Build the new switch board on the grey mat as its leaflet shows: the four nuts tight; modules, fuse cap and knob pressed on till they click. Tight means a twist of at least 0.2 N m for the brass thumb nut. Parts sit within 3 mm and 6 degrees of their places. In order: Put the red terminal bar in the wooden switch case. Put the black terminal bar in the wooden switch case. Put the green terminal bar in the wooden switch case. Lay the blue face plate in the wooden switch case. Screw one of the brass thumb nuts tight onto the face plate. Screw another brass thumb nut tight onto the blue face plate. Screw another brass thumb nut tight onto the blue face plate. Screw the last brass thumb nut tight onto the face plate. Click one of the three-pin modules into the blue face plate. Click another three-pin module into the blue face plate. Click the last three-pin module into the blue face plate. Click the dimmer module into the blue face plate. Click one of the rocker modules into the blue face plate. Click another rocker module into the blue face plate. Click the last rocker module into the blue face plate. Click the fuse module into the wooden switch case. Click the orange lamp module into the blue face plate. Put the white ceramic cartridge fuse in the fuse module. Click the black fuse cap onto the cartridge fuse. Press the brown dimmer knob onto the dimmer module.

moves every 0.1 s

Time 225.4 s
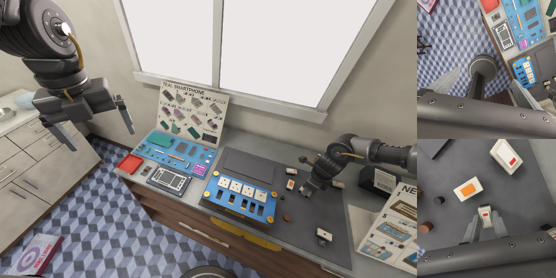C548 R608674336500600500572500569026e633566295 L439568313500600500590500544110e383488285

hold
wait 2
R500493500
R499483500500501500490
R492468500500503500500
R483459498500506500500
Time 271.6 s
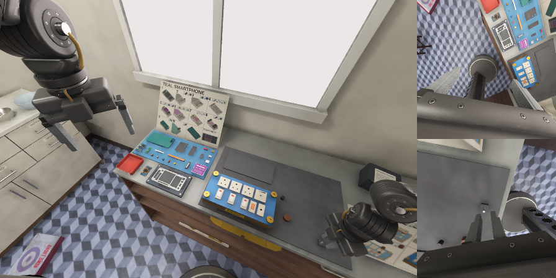C548 R604667285500600500501500400020e652563267 L439568313500600500590500544110e383488285

R502506503
R503511504
R502514503
R501514501
R500510500
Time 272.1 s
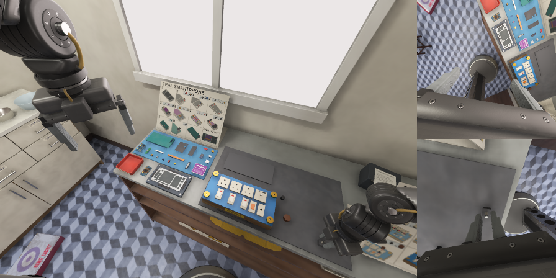C548 R605673286500600500501500400020e651565268 L439568313500600500590500544110e383488285

R500505500
hold
hold
R500500500500500500480
hold
hold
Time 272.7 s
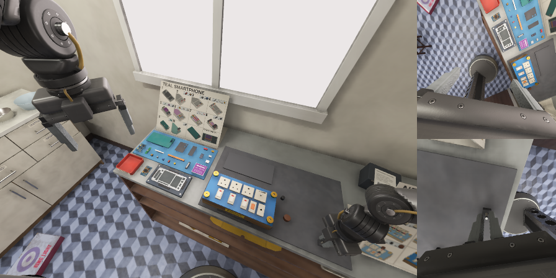C548 R605674286500600500501500400007e651566268 L439568313500600500590500544110e383488285

hold
hold
hold
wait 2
R500496500
R500491500
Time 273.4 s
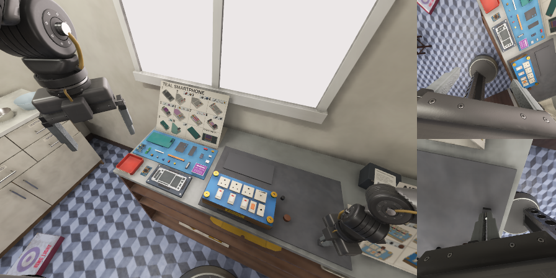C548 R605673286500600500501500400005e651566268 L439568313500600500590500544110e383488285

R500482500
R499474500
R495467502
R487464506
R471472514e484487537
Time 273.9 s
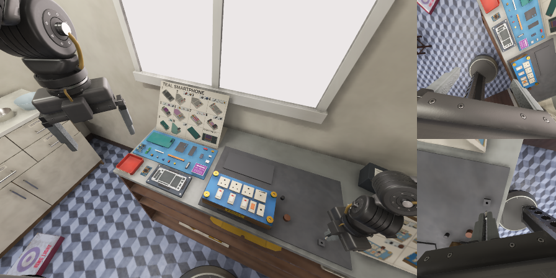C548 R602659288499600501501501400005e652560267 L439568313500600500590500544110e383488285

R456483522
R443490529
R437492531
R434492531
R435492530e437496560
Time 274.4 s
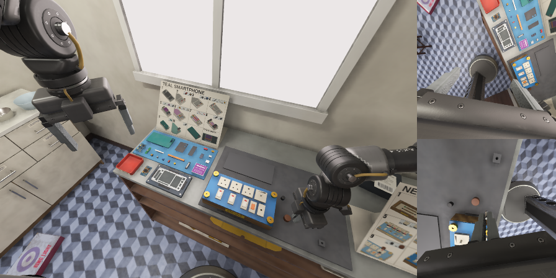C548 R573654301500600500501500400005e631559298 L439568313500600500590500544110e384488285

R438492529
R445494526
R458500520
R472507514
R486514507
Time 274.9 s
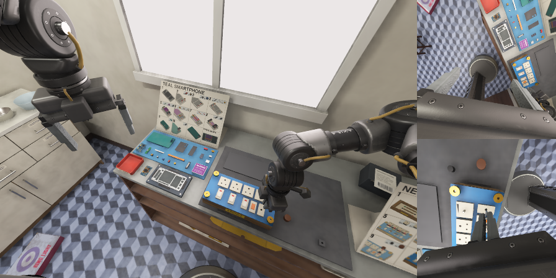C548 R552653311500600500501500400005e607558315 L439568313500600500590500544110e384488285

R496516502
R500511499
hold
R500500500
hold
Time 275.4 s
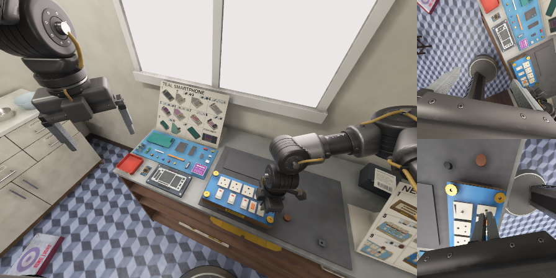C548 R551657311500600500501500400005e605562315 L439567313500600500590500544110e383488285

hold
R501501500
hold
R501502500
R500502500
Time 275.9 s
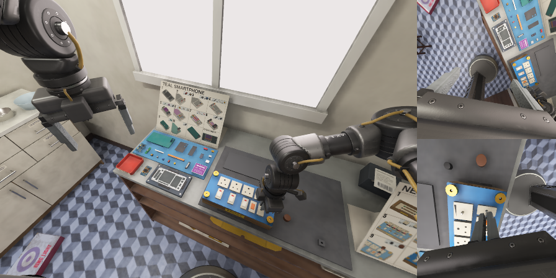C548 R551658311500600500501500400005e606562315 L439567313500600500590500544110e383488285

R500504500
R500505500
hold
hold
hold
R500504499
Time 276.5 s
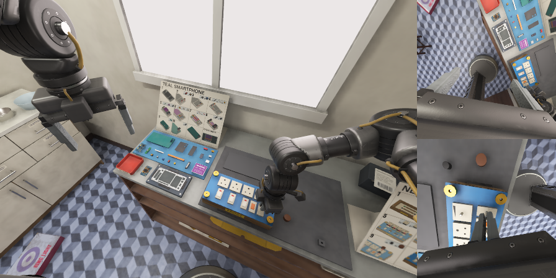C548 R551659311500600500501500400005e606564315 L439567313500600500590500544110e383488285

R500508499
R500510500
R500509500
R500507500
R499504500
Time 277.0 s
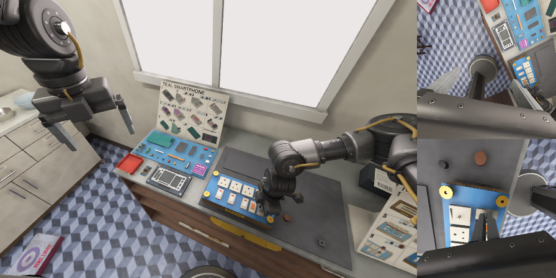C548 R551663311500600500501500400005e605567315 L439567313500600500590500544110e383488285

R499502500
hold
hold
hold
R501500500500500500515
R501500500500500500511
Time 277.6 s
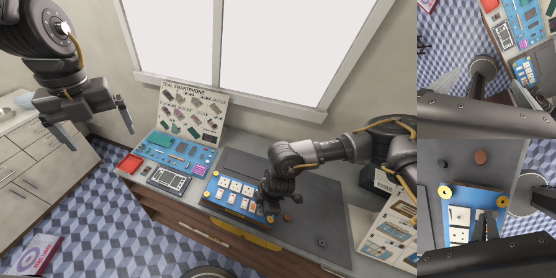C548 R551664311500600500501500400011e605567315 L439567313500600500590500544110e383488285

hold
hold
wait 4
R500492500
R502485501500500500514e501485502
R511480507500501500500
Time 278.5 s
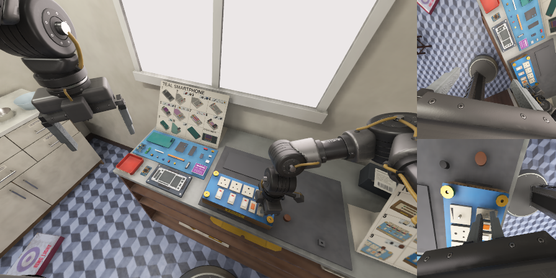C548 R551661311500600500501500400016e606565315 L439567313500600500590500544110e383488285

R524482514
R540491522500502500500
R553502529500503500500
R557509532500503500500
R553511530500502500500
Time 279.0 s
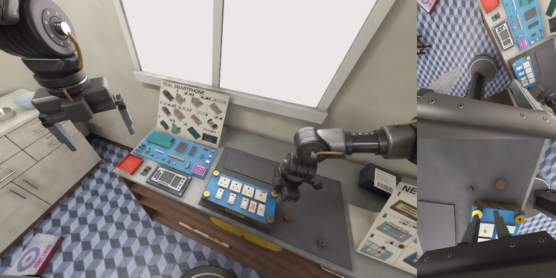C548 R568658321500600500498500400030e621560307 L439567313500600500590500544110e383488285

R539518522500502499500e516504487
R524526514e504511495
R510527506e499513499
R503522502501500500500
R499512500
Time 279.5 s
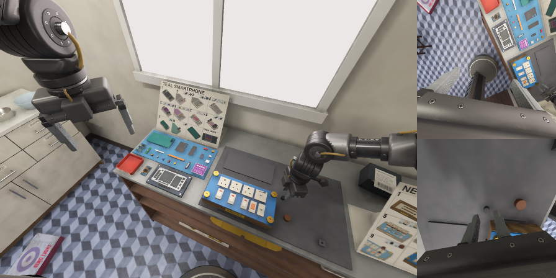C548 R582669330500600500496500400030e624564303 L439567313500600500590500544110e384488285

hold
hold
hold
R500500500
R500503500
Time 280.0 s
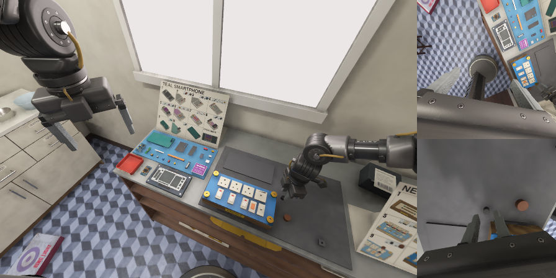C548 R582670330500600500496500400030e624565303 L439567313500600500590500544110e383488285

R501507500
R500512499
R500516499
R500516500
R500514500
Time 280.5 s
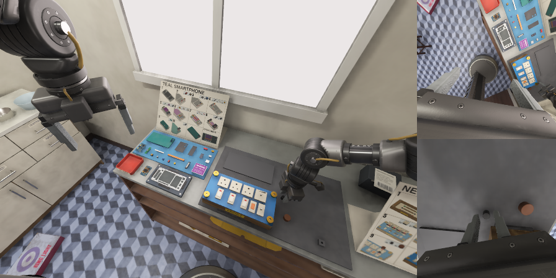C548 R582676329500600500496500400030e623569303 L439567313500600500590500544110e383488285

R500509500
R500505500
R500501500
hold
R500500500500500500478
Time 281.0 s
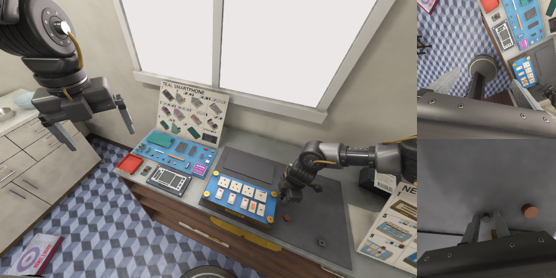C548 R582678330500600500496500400030e622571303 L439567313500600500590500544110e383488285

R500500500
hold
hold
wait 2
R500493500
R500483500
